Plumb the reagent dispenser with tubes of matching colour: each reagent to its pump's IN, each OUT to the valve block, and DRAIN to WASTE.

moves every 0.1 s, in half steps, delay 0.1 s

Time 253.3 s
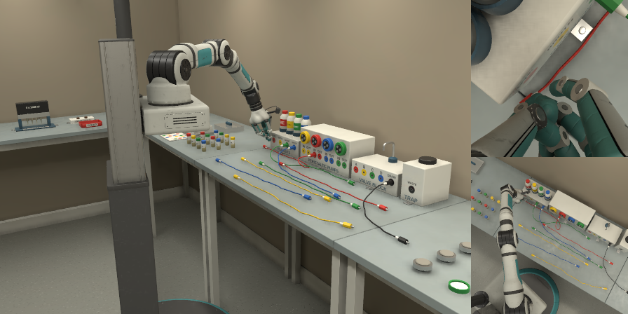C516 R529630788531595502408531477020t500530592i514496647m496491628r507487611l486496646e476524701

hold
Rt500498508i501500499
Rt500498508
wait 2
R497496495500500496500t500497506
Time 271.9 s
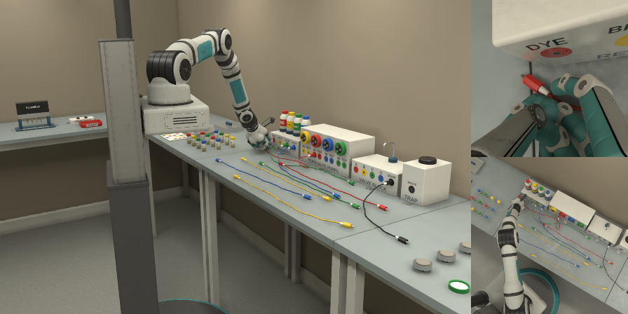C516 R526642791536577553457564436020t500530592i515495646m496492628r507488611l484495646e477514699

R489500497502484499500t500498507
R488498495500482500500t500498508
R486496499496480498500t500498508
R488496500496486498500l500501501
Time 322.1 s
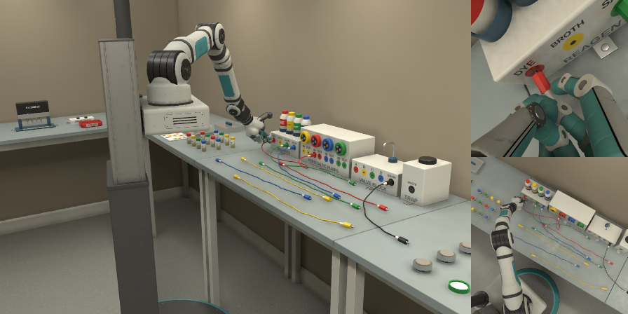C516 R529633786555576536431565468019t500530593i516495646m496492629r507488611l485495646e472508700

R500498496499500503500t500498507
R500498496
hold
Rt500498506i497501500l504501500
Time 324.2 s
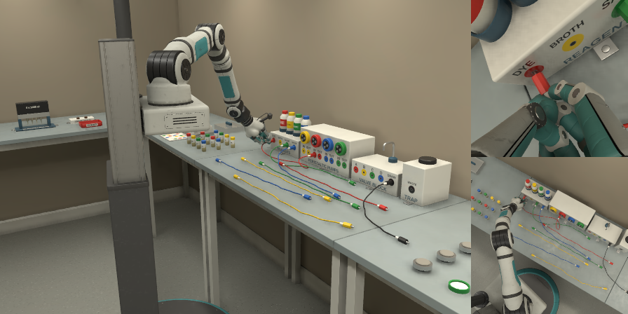C516 R529633786562568539438573471021t500530593i509500646m496490628r507488610l489501646e470511701

R511494507520500467500i489494496l512490498
R517494509520500467500
R524492509518500471500
R530488512515502475500i500490503m491492484l505492500
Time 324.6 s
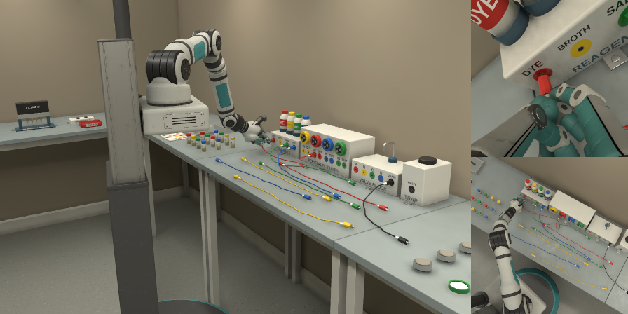C516 R529632787574546548457588481021t500530592i508504645m496490627r507488610l490503647e468518703

R538486517511502484500i499483503l507487499
R546484519507502491500i502480505l508484499
R548484518i504480507l507484500
Ri507479507
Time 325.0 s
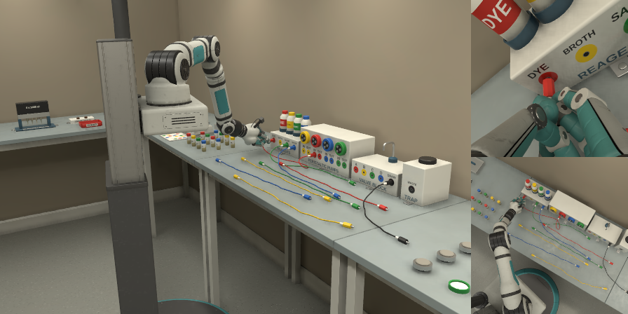C516 R530632788577541550463591483021t500531592i507509644m496490627r507488610l490507646e467521704

Ri510478509l506483501
hold
R502502499500500500500 B500500500
Ri489497494l496480506
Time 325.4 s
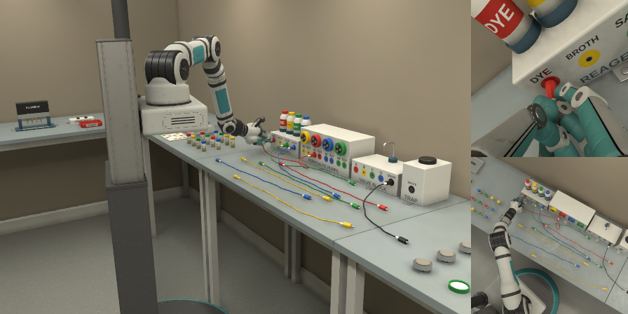C516 R532631789577540550463591484021t500531591i516491652m496490627r507488610l496512641e468520704

Ri491507495l490478507
R510496497i491509494l490477505
Ri491515492l489477506
Ri490517490l497492501
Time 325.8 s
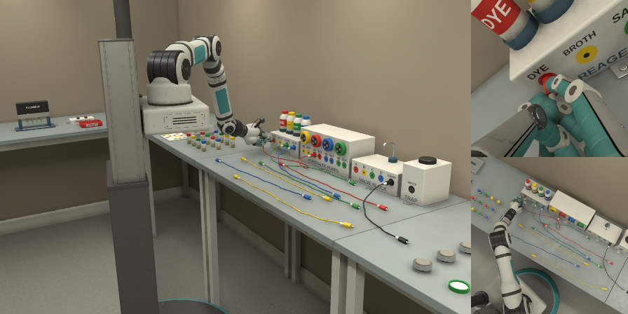C516 R531632788577541550463591483021t500531592i510493648m496490627r507488610l487485650e468520704

Ri489518489l504511498
Ri489517489l507516497
Rm491493484l507514497
Ri488512492
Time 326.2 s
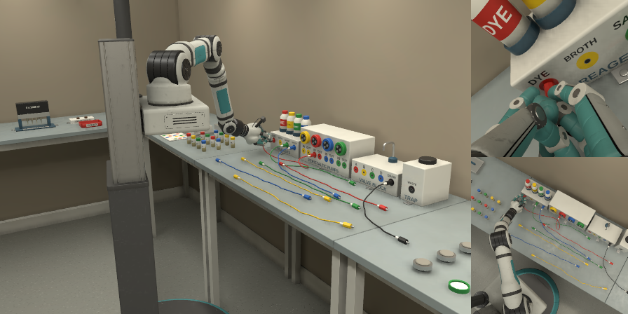C516 R532631788577540550463591484021t500531592i508501646m496490627r507488610l489492649e468520704

R491506496i487509493
R488506495i487506494l502503498
Ri486503494l503504497
R492504498i486503492l505505495
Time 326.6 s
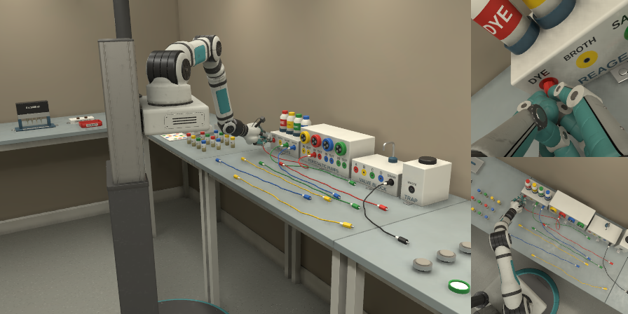C516 R531631788577540550463591483021t500531592i508499648m496490627r507488609l491496648e467520704

Ri486502491l506506495
Ri491502493l507507494
Ri498500497l495502498
Ri501500498m491493484l488500501
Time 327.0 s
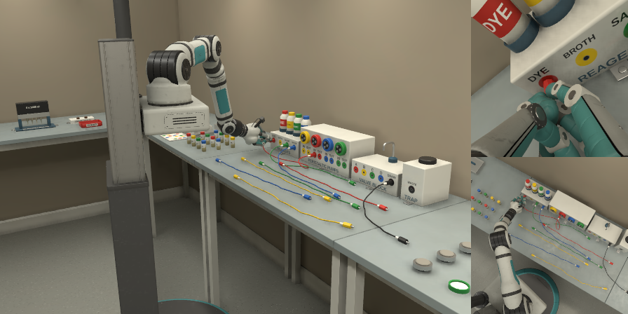C516 R530632788577540550463591483021t500531592i509495648m496490626r507488609l491498645e467520704

Ri503501499l489498501
Ri504503500r505495484l490495502
Ri505505502l499497501
Ri504506503l503498501
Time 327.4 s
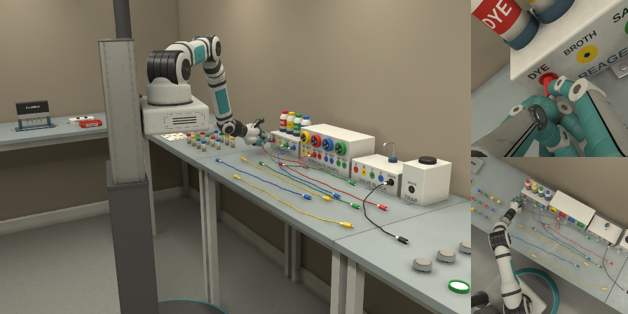C516 R530632788577541550463591483021t500531591i513496648m496490626r507488609l481495646e467520704

Ri499506501
Ri494504500
Ri493499499
Ri490494497m491492483
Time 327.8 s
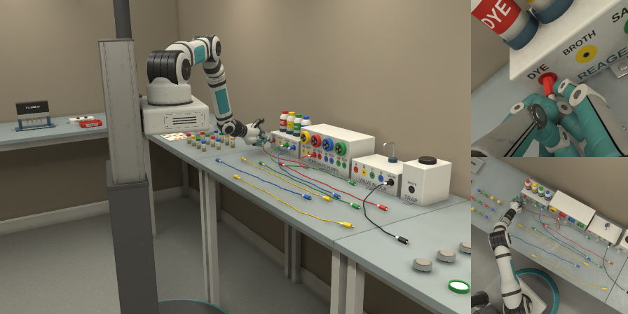C516 R530632788577541550463591483021t500531592i514500651m496490626r507488609l484494647e467520704

Ri489491495
Ri493487497
Ri497486497
Ri499490498
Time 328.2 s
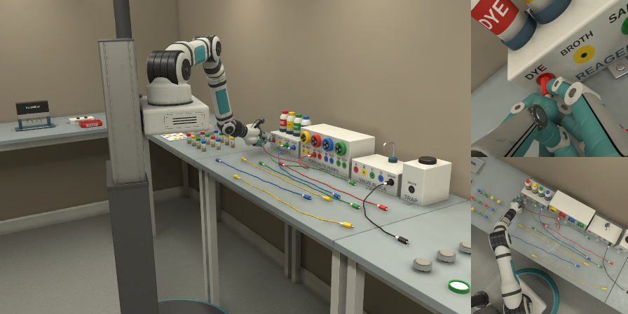C516 R530632788577541550463591483021t500531591i508488648m496490626r507488609l485494647e467520704

R497498495499500503500i503502499
R495496491497500507500i505509501
R496494493491500512500i505510500l500501500
R498494497487502517500i505506500
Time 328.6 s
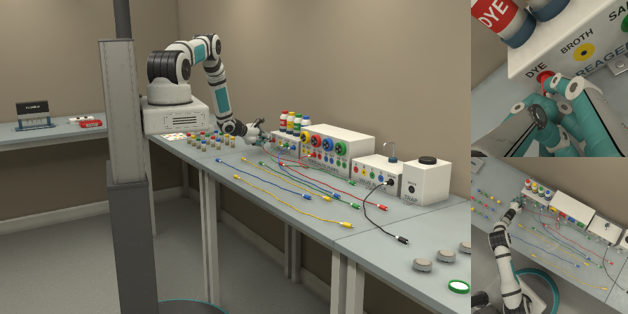C516 R529632787574546548458589480021t500531592i512492648m496490626r507488609l485494647e467517703

R498494497483502522500i503503499
R497492499482502525500
R499492498481502527500
R499494498480502528500i501500500
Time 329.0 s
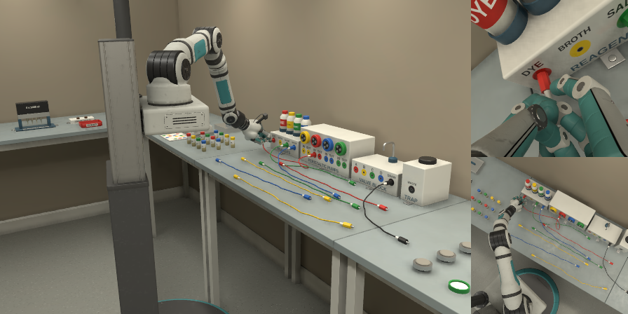C516 R529632787566564540443577470021t500531591i514495647m496490626r507488609l485495647e469511701

R499494498480500526500
R497494499484500524500
R497494499484502521500
R499494498488502519500
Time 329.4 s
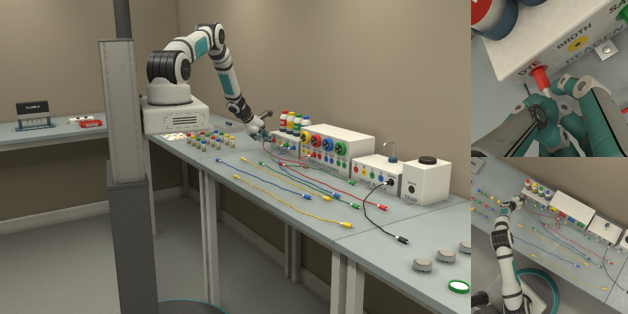C516 R529631787552580530430560462021t500531592i515495647m496489626r507488609l485495647e471509700

R499496498490500515500
R499496498493500511500
R498498497494500506500
hold
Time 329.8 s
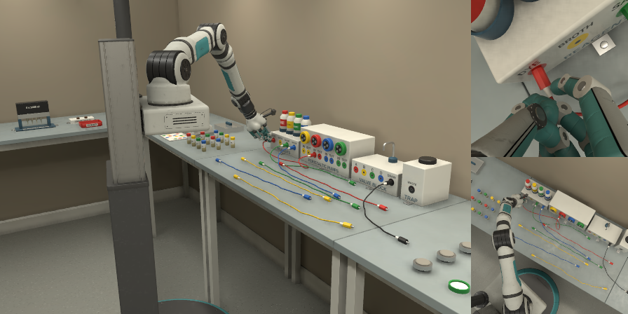C516 R529632787546585526426553459021t500531591i515495647m496489626r507488609l485495647e473509700

hold
hold
R498498497500500496500t500497507m494497493r503498493
R499500498498500492500m494497494
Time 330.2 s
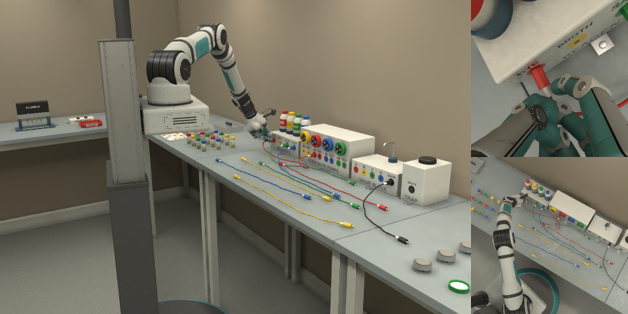C516 R529632787547584525426554459021t500531591i515495647m497490626r507488609l485495647e473510700

R497500499497500488500t500497508
R497500499496500481500m494497494r503498494
R497500499496498481500t500498509
R499500498495498484500
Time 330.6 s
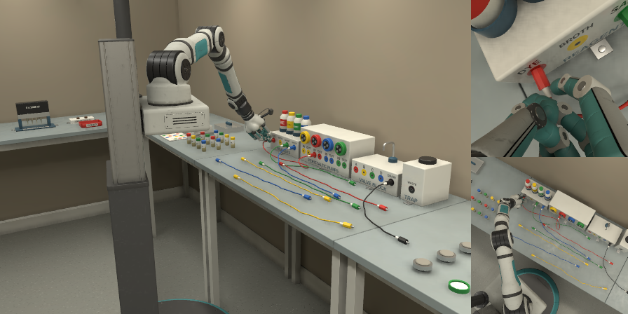C516 R529632787557579523434561456020t500531593i515495647m496491628r507488610l485495647e470512701

R499500498497500488500
R499500498499500491500t500497507
R499498498500500496500t500497507m495497494
Rt500496506
